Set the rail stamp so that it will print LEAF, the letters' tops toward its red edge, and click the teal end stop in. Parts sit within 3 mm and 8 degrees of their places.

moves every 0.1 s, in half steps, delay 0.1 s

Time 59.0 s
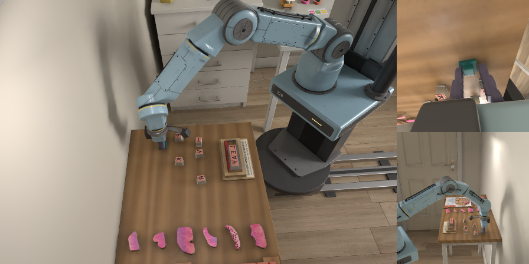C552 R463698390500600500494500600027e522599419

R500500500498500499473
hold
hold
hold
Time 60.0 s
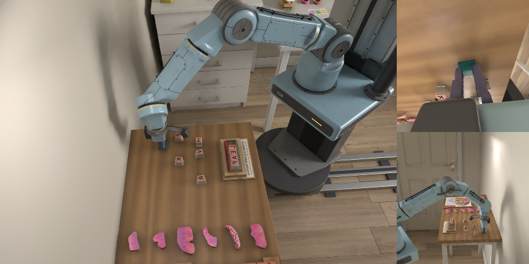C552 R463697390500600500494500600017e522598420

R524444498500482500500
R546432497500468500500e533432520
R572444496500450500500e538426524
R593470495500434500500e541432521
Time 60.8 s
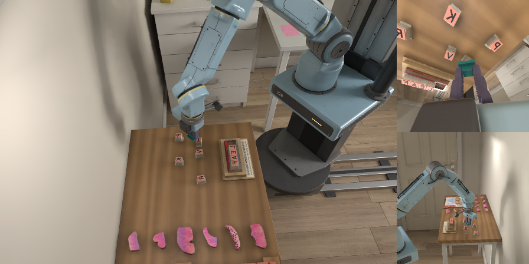C552 R495683388499600500423500564017e535575427

R611500493500418500500e535466504
R599500495501428498500e531474503
R580500495501442498500e523480500
R558500497500458500500e518486498
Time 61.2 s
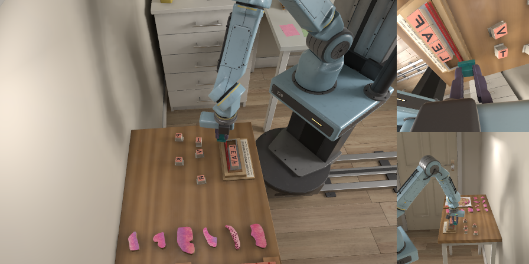C552 R518684387500600500401500511017e543567428

R530502498500478500500e509494499
R513504498500492500500e501500498
R503506499e497504497
R500510500
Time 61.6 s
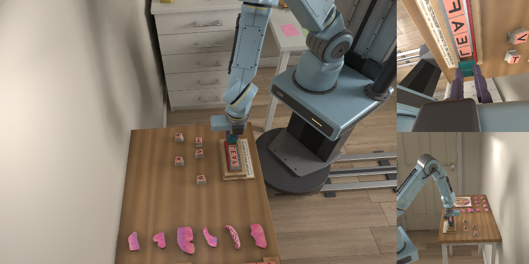C552 R525684387499600500400499495017e546565428

R500510500500500500500
R500508500
hold
hold
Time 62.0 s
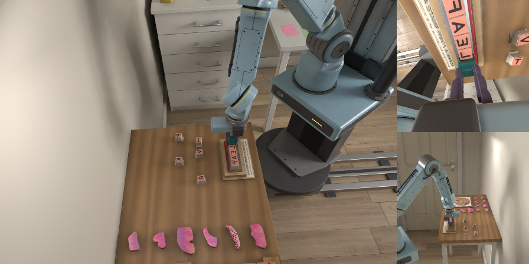C552 R525686387499600500400499495017e545567427

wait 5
R500502500
R498506499501498498500
R498510499
R498510499
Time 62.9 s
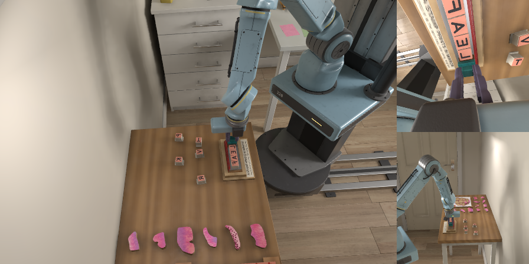C552 R524687387500600500400500494017e544567427

R500510500
R500512500
R500512500
R500510500
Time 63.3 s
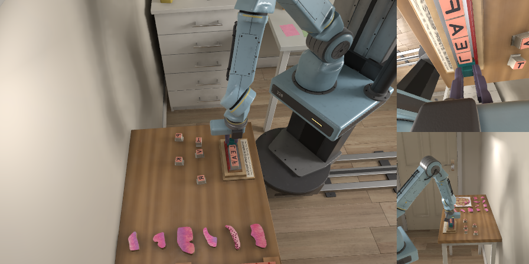C552 R524689387500600500400500494017e543569425

R500510500
R500514500
R498500499500500500500
R498494499
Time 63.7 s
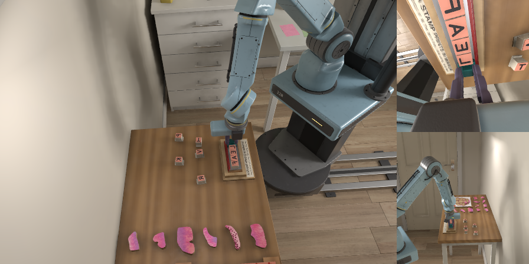C552 R524691387500600500400500494017e542570424

hold
hold
hold
R500498500
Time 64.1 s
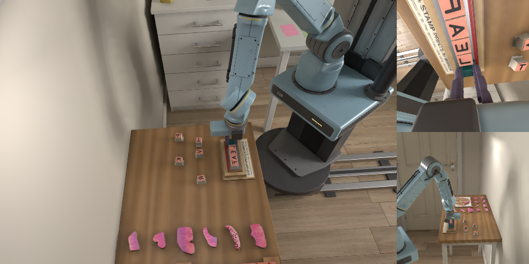C552 R524690387500600500400500494017e543569425

hold
R500502500
R500504500
hold
hold
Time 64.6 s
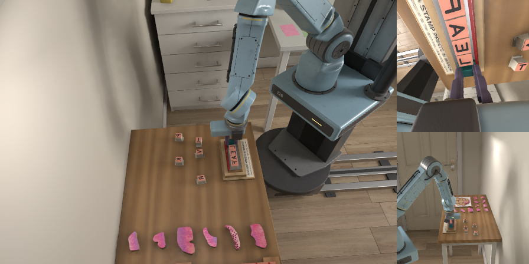C552 R524690387500600500400500494017e543569425

hold
R500502500
R503506499
R503506499
R500504500
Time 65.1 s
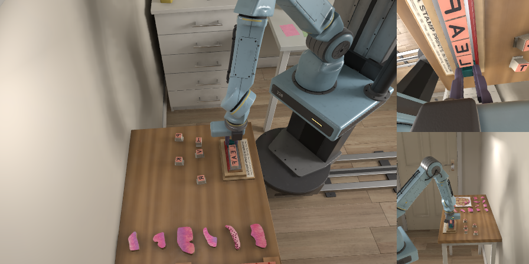C552 R524691387500600500400500494017e542570424

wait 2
R500504500
R500508500
R500510500501500498500
R500512500
R500514500
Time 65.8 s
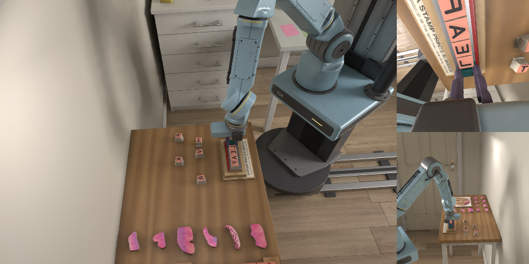C552 R524691387500600500400500494017e542570424

hold
R500512500
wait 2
R500504500
R500498500
R500496500
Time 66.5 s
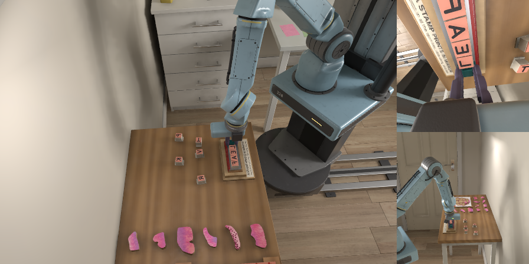C552 R524692387500600500400500494017e542570424

hold
hold
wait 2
R500502500
R500502500500500500512
